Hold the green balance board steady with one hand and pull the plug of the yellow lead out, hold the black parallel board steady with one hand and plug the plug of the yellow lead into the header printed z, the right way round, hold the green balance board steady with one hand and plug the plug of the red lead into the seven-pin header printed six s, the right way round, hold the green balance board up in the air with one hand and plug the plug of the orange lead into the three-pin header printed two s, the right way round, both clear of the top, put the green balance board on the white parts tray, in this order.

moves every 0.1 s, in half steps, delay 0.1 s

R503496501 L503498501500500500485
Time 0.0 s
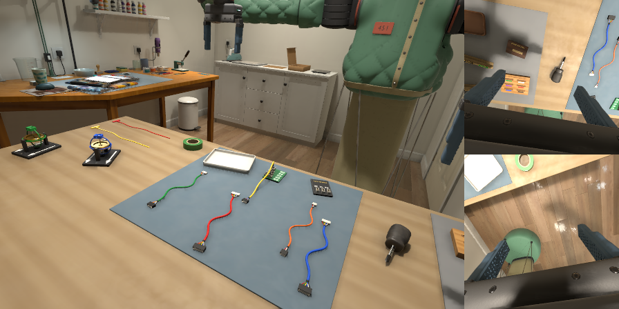C525 R489514473500600500419500559110e480475598 L583535317500600500419500559110e691528364

L475500504e474478493
L430504509500500500470e449444484
R503498501 L396504513e429420481
R503498501500500500479 L388506514e417412484
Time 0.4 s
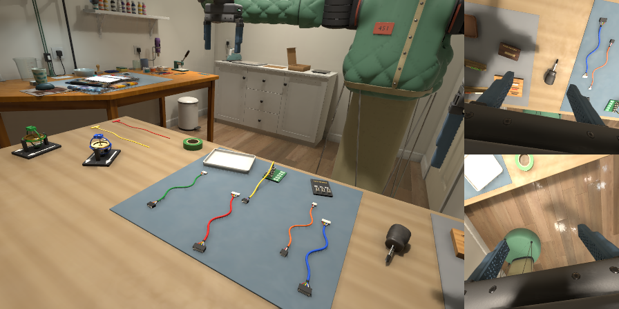C525 R489514473500600500419500559110e480476598 L574536318501600500419500559080e687523362

R506500495 L392508518501496502500e409432498
R512504485500500500460 L402510524504492500500e396462516
R521514467500498500460 L425516534510484497500e403490526
R530526446500498500467 L454522546515476494500e429492519
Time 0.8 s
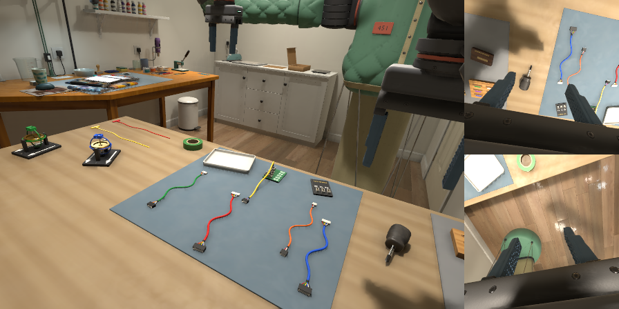C525 R490515471500600500419500559058e479476596 L552538322502600502417500556080e672510361

R539536428 L481524550517470493500e459496512
R545542418499498503500 L493522551519466493500e474490507
R546546415 L493520556520466492500e478484505
R547546412498496501500 L495518555521466493500e484488504
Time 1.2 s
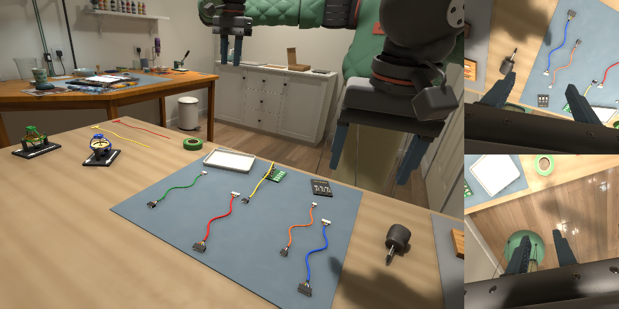C525 R498524455500600501418500557036e476480582 L548544332506599516407500536080e665509363

R547546412 L495518555521468496500e482510509
R547548412 L496522554521466496500e485530515
R547546412500498500500 L495522555523466497500
R546546411 L493520556524466499500
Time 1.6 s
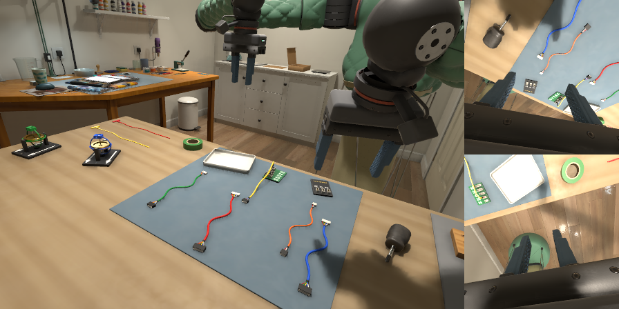C525 R507534437500600500417500556036e474485562 L546549343504595531401500513080e665510363

R545546413498496501500 L494520553522468500500
R547548412 L492520554522468502500
R545546413 L491518552522468502500
R547546412498498501500 L489520553522466504500
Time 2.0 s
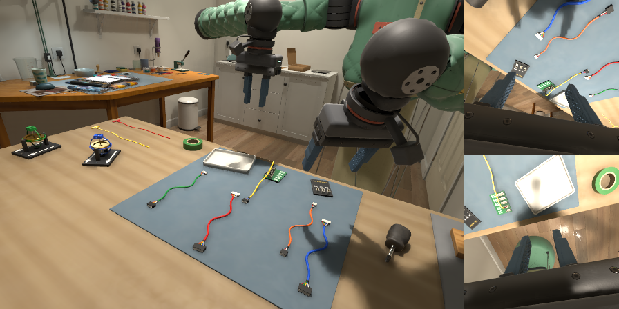C525 R516544419500600500416500554036e476492542 L544553354494589545401499489080e667520366

R547548412500496500500 L489520553522466504500
R545548413 L490520550522466507500
R539550423498498501500 L490518550520468508500
R529554444 L489518549520468508500
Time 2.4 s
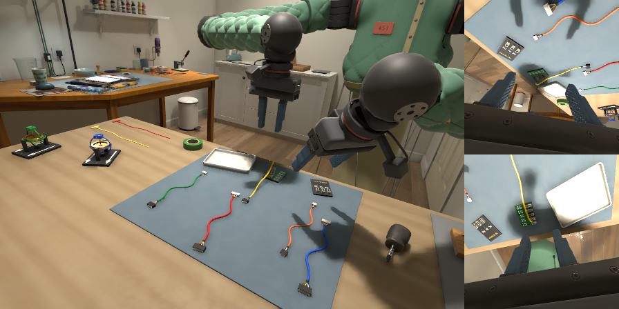C525 R525555401500600501415500553036e481498522 L541558364480581555406499466080e672531370

R519552467 L488518551521466509500
R510540488 L487518549520466512500e522570538
R504520498 L489520549518466513500e524572542
R503506501 L487520548518468513500
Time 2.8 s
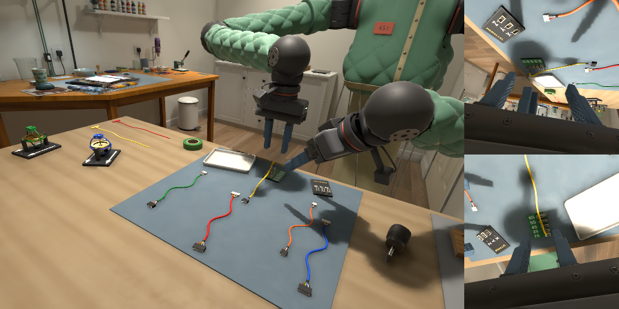C525 R528565395500600500415500553036e485504514 L538562374461571558417499445080e679544376

L487518545516468514500
L487518545517466516500
L489518544516466517500
L487518545514468518500
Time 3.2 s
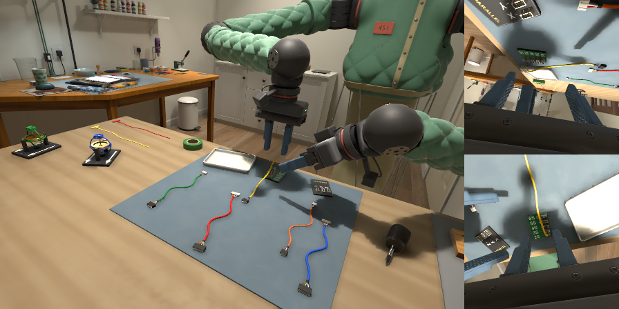C525 R528566395500600500415500552036e485504514 L535567383441559554432500426080e687558384

L489514540512472514500
L493512531508478511500
L497504515506486508500
L499502507
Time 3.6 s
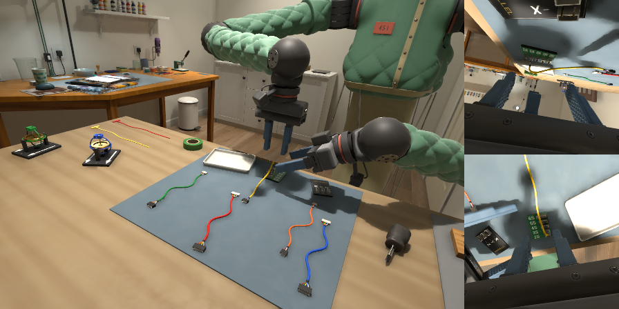C525 R528565395500600500415500553036e485504514 L533570390426550546447500415080e693569393

L501496502501498502500
hold
hold
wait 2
R503494501 L504496503
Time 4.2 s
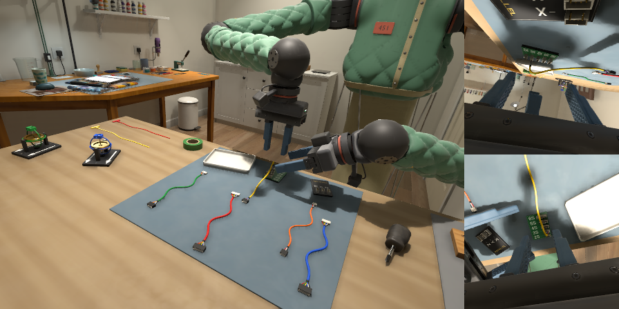C525 R528566395500600500415500553036e485504514 L532570391425548545448500414080e694570395

R505494502 L505494502
hold
R503496501 L503496501
hold
R501498502500500500493 L501498502500500500497
R502506508 L500504504
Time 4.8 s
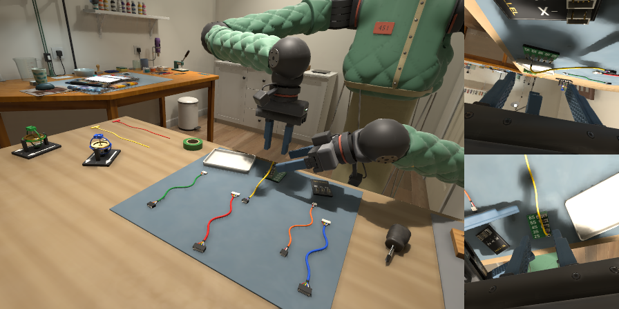C525 R528565395500600500415500553036e485504514 L533570391425548545448500415080e694570395

R503516514500500500488 L497510511
R502528517 L492520520500502500493
R501538515500502500500 L488526524
R501538511 L489528522
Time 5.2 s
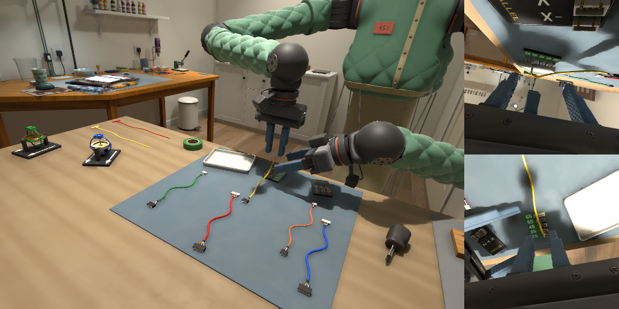C525 R528569397500600500415500552024e484506516 L532572393426548546448500415072e693571396

R502530504 L490522516
R503518501 L492518511
L495514507
L497512506
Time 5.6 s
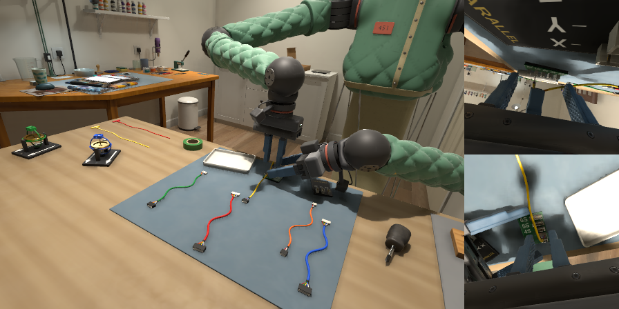C525 R528576399500600500415500553024e485509517 L529578396426548546447500415072e691574399

L498510505
L499506503
hold
hold
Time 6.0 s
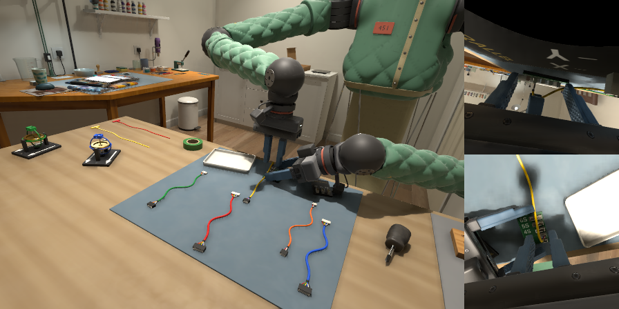C525 R528576399500600500415500553024e485509517 L528581397426548546447500415072e691574400

L503498501500502500460
L503498501500502500460
L503496501500500500460
L503496501500500500460
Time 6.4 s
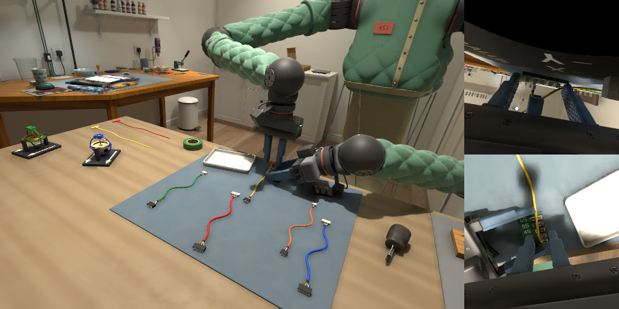C525 R528576399500600500415500553024e485509517 L528581397426548547447500415059e690574400

L503498501498500501490
L503502501498500501490
L503504501500500500490
L503504501
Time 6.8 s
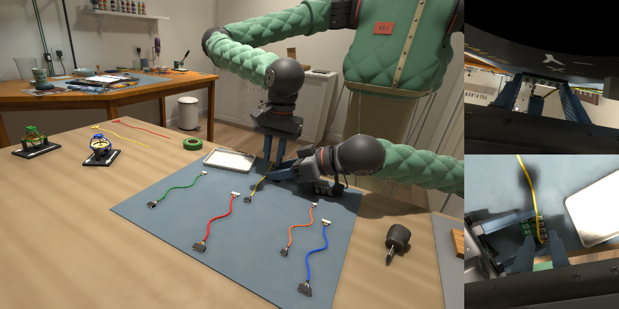C525 R528576399500600500415500553024e485509517 L528581397426549546447500415059e691574400

hold
hold
hold
hold
R503504501
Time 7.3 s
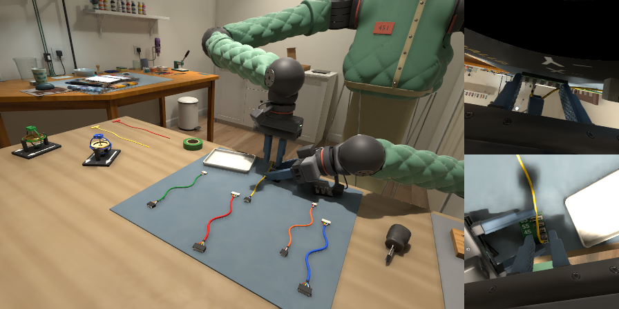C525 R528576399500600500415500553024e485509517 L528581397426548546447500415059e690574400

R503512501
R504516503
R503512501
R503510501
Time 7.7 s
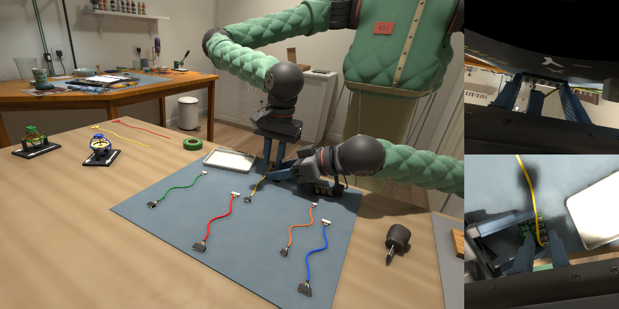C525 R528578399500600500415500553024e485510517 L528581397426548547447500415059e690575400

R503506501
R503502501
hold
hold
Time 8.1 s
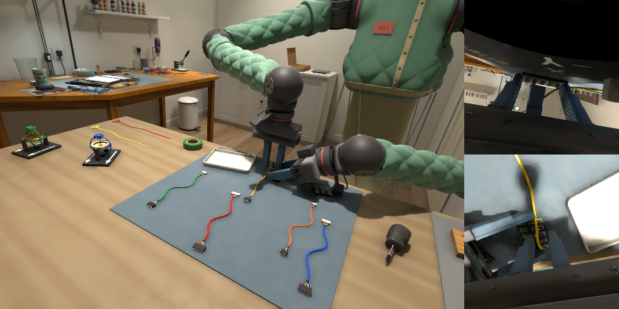C525 R528580399500600500415500553024e486511517 L528581397426548547447500415059e690575400

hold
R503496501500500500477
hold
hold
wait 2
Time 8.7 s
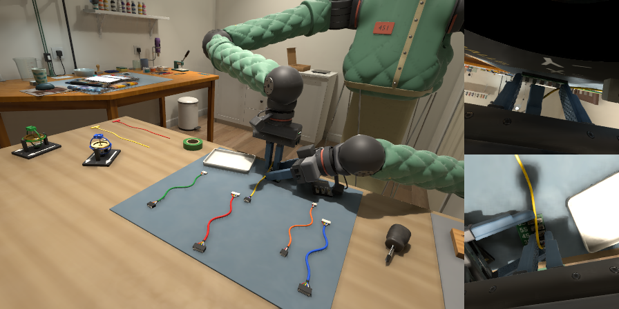C525 R528580399500600500415500553012e486511518 L528581397426548547447500415059e690575400

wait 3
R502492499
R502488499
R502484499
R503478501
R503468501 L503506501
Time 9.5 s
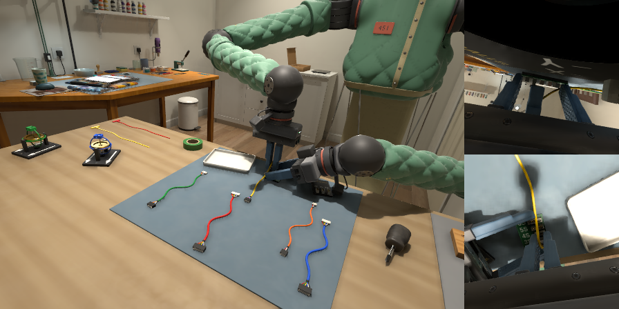C525 R528580399500600500415500553008e486510517 L528581397426548547447500415059e690575400

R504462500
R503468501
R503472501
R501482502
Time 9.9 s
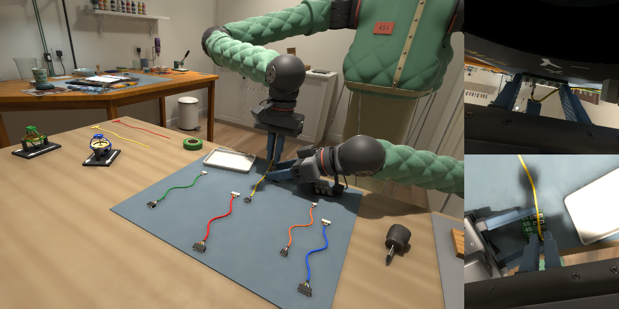C525 R528573399500600500415500553004e485508517 L528581397426548547447500415059e690575400

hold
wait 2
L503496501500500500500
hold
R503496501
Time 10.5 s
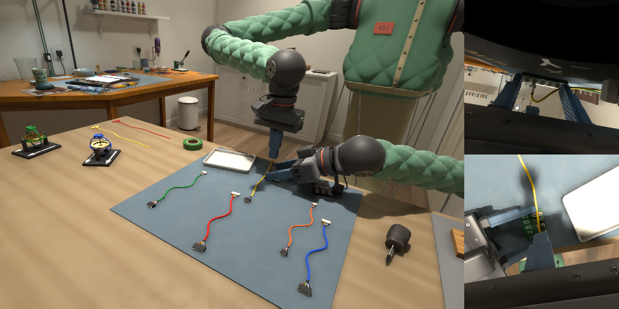C525 R528571399500600500415500553000e484507518 L528581397426548547447500415059e690575400

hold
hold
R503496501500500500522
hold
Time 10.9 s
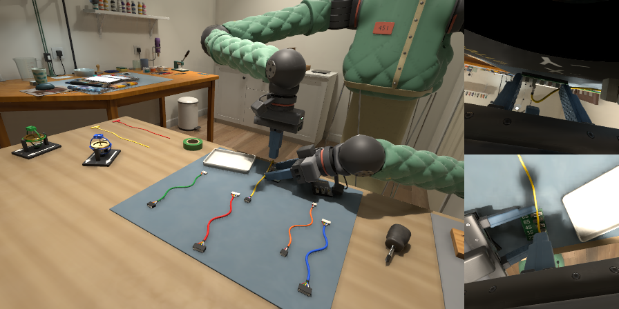C525 R528571399500600500415500553000e484507518 L528581397426548547447500415059e690575400

hold
R503498501
hold
hold
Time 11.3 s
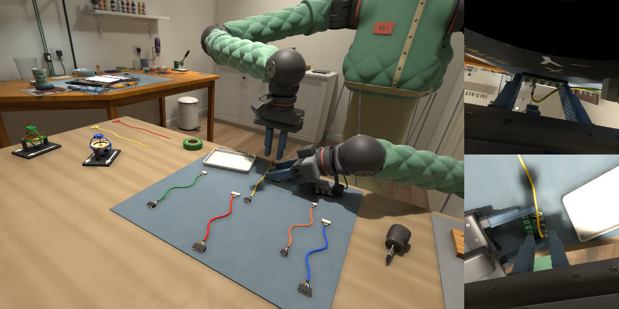C525 R528571399500600500415500553022e484507518 L528581397426548547447500415059e690575400

R503500501
R503508501
R503520501
R503530501
R503534501
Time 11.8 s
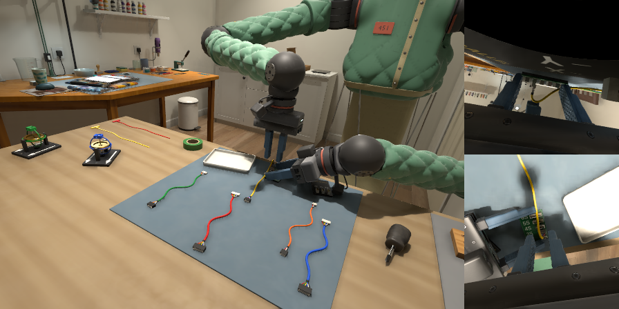C525 R528573399500600500415500553022e485508518 L528581397426548547447500415059e690575400

R503526501
R502514499
R504506498
R504504500
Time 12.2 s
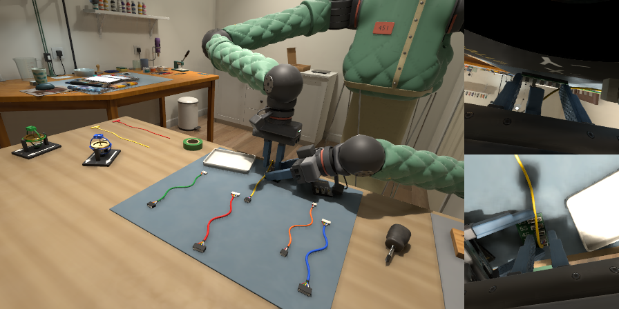C525 R528579399500600500415500553022e485510518 L528581397426548547447500415059e690575400

R503502501
hold
hold
R503496501501500502478
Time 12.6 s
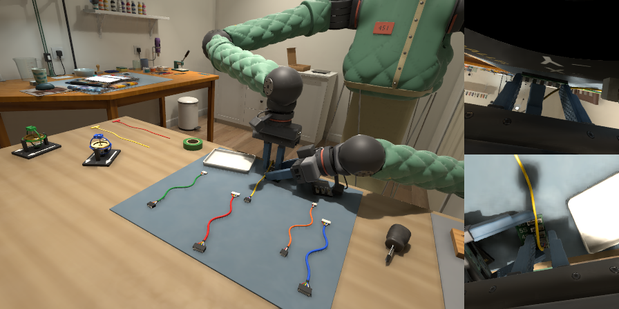C525 R528581399500600500415500553022e486511518 L528581397426548547447500415059e690575400

hold
hold
hold
hold
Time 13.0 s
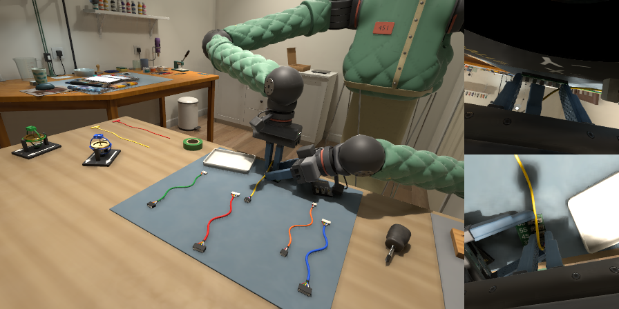C525 R528580399500600500415500553012e486511517 L528581397426548547447500415059e690575400

hold
R503494501
R503492501
R503488501
R503486501
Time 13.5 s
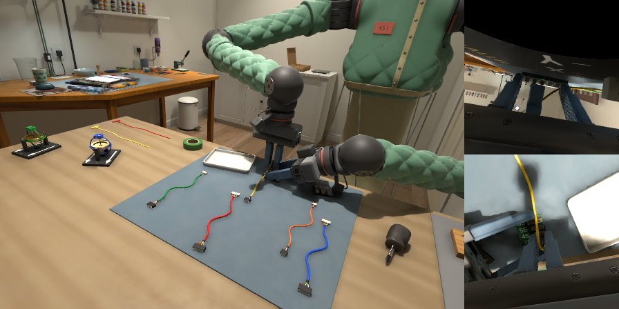C525 R528580399500600500415500553012e486510517 L528581397426548547447500415059e690575400

R503486501
R503484501
R503478501
R503470501
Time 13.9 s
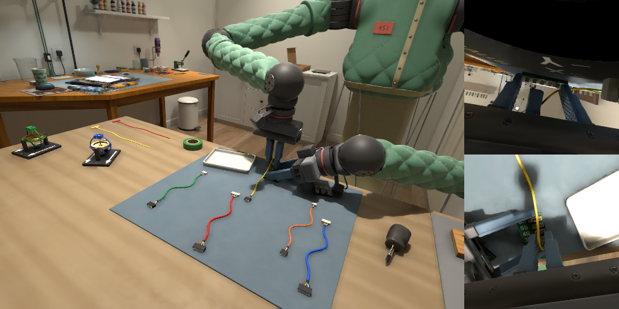C525 R528578399500600500415500553012e485509517 L528581397426548547447500415059e690575400

R503468501
R503470501
R503480501
hold
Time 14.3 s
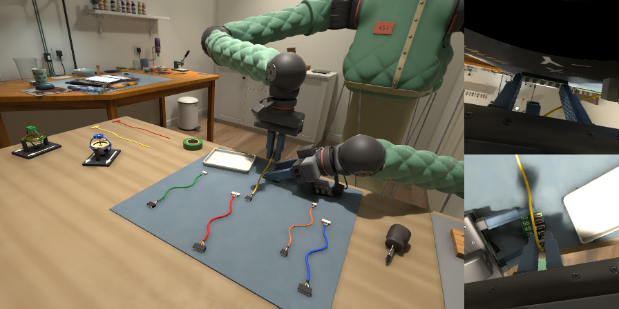C525 R528572399500600500415500553012e485507517 L528581397426548547447500415059e690575400

hold
hold
L503496501500500500513
hold
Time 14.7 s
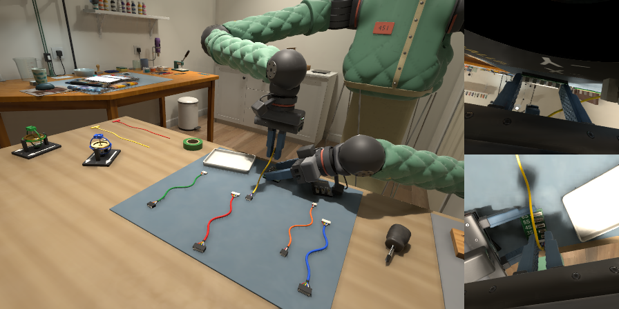C525 R528571399500600500415500553012e484507517 L528581397426548547447500415059e690575400

hold
hold
hold
L511488494
L519478490
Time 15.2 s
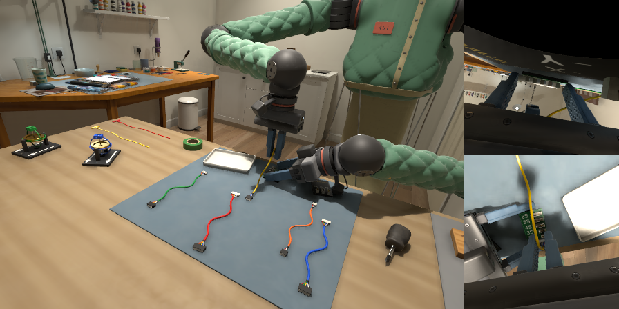C525 R528571399500600500415500553012e484507517 L528581397426548547447500415072e690575400

R509494495500506500500 L533466481
R515490490500514500500 L543460475500506500489
R525486483500524500500 L561456461501516502500
R530484480500532500500 L573460450500526500500
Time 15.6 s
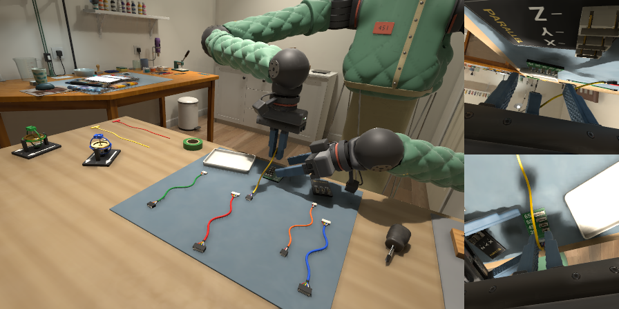C525 R530571398500600500419500559012e485507516 L535574393427548548445500417070e695573397

R535484477500536500500 L580462445500534500500
R534486475500538500500 L575464445500538500500
R537490476500538500500 L567470451500542500500
R534494478500538500500 L556474457500542500500
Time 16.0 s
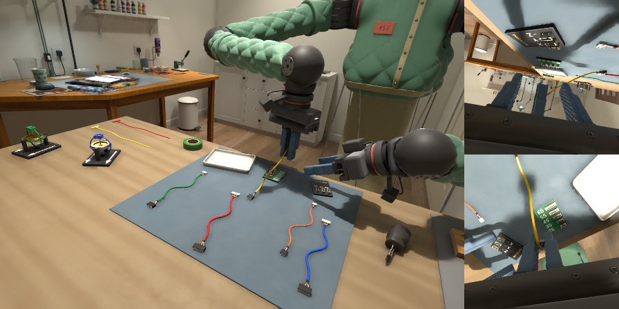C525 R536568393500600501437500578012e487508510 L550568382440548564427500432061e700566389

R534496478500538500500 L547480464500542500500
R534496478499536498500 L541486470500540500500
R534498478497536499500 L532490474500540500500
R534498478498538501500 L525496478500540500500
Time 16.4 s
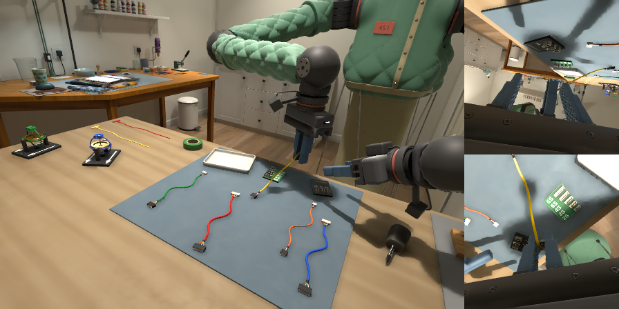C525 R543568388501600500460500592012e491511504 L560565374461548579410499456061e697558383

R533500476500536500500 L514500484499540498500
R535502477500536500500 L509504486499540498500e430446474
R534506478500536500500 L499510494499540498500e428430466
R534508478500538500500 L492514497500540500500e421422465
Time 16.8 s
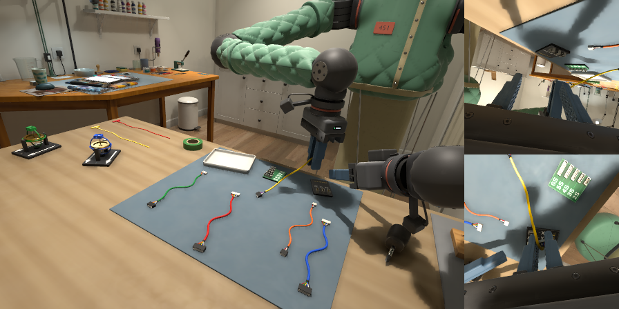C525 R550569383501600500485500599012e495513498 L562566370485548587401500483061e687550378

R532512479499536498500 L478522505498540501500e407424477
R532514479497536499500 L469526510498538501500e392426487
R527512483498530501500 L466524513497532499500e396438500
R519506488500520500500 L478516509497522499500e419454504
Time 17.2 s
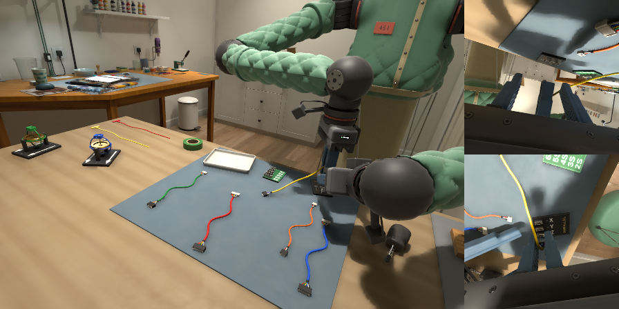C525 R556572378501600500512500599012e500518492 L557571371509548588401499511061e672535372

R511500494500510500500 L490506507e446474505
L497500504e465488507
hold
hold
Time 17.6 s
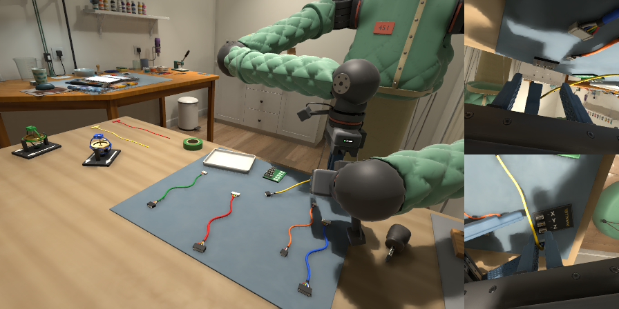C525 R558573376501600500518500598012e502519490 L555573372515548586402500518061e664529372

hold
hold
R501498502 L499498503
R499498503
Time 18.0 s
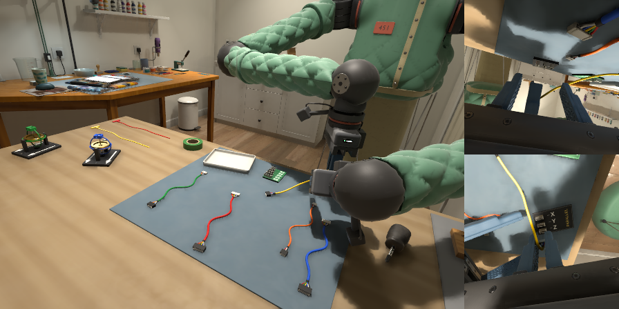C525 R558573376501600500518500598012e501519490 L555573372515548586402500517061e664529372

hold
hold
hold
L502504508500500500497e476496506
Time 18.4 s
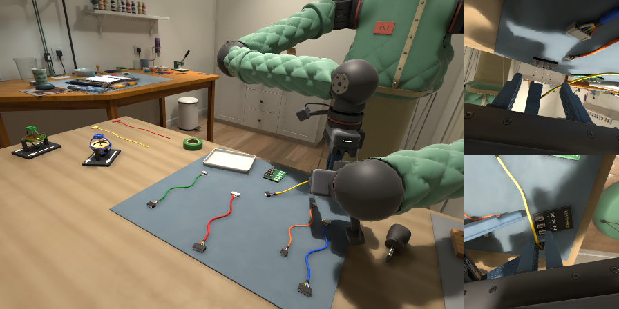C525 R558573377501600500518500598012e501519490 L555573372515549586402500517061e664529372

L502512512500500500496e478494505
L505520518e480492501
L504526521e483490502
L505524518e480496506
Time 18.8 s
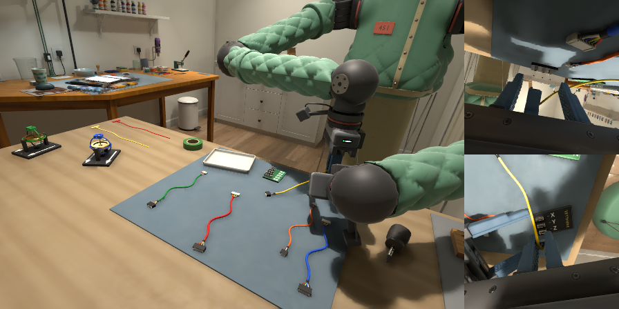C525 R558573377501600500518500598012e501519490 L555577374515548586402500518057e665528371

L503518514
L504514512
L504510512
L504504507
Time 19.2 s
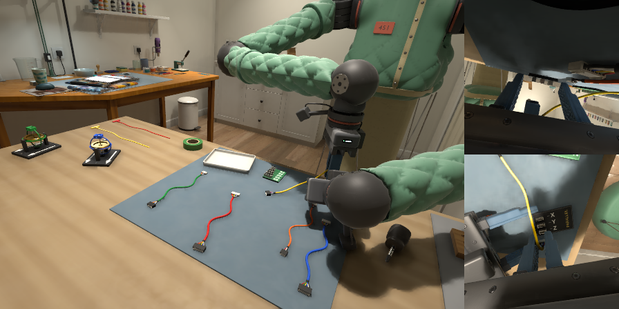C525 R558573377501600500518500598012e501519491 L556581377515548586402500517057e665528371

L502500504
hold
L501498502500500500460
L501498502500500500460
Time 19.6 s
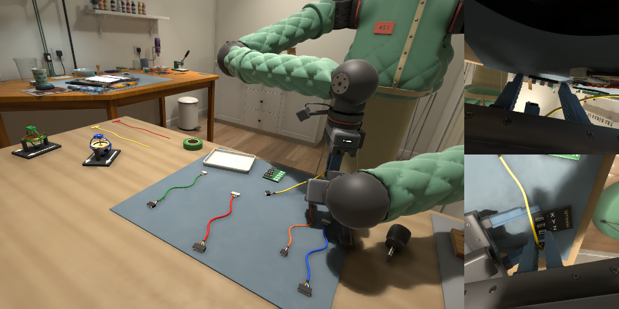C525 R558573377501600500518500598012e501519491 L556581377515548586402500517057e666529371

L501498502500500500460
L501498502500500500460
L501498502498500501490
L502498504498500501490
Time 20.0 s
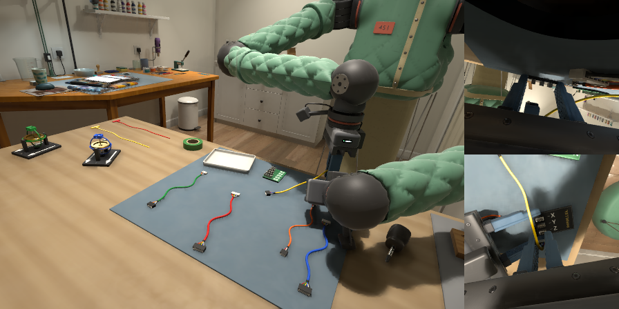C525 R558573377501600500518500598012e501519490 L556581377515548586402500517044e665529371

L501500502500500500490
L501504502
L501506502
L501506502498500501500
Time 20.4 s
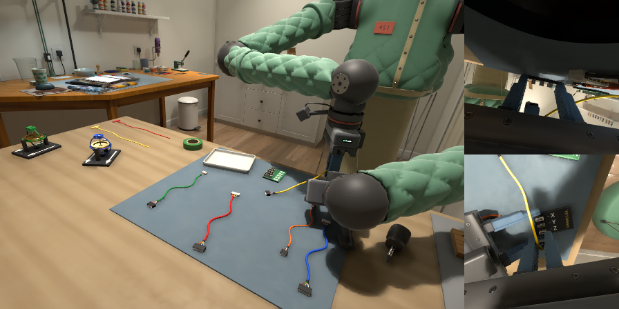C525 R558573377501600500518500598012e501519490 L556581377516548587402500518044e665529371

hold
hold
hold
hold
